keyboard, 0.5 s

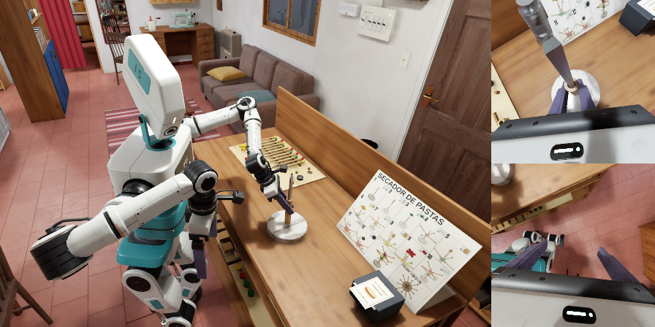R -97 659 540, 0 100 0, -10 0 -99, 128. L 188 829 901, 57 82 -3, -7 1 -100, 23. Base. Camera 949, 0 56 83, 100 -1 0

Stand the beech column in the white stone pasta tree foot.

L> f12 w1 x23
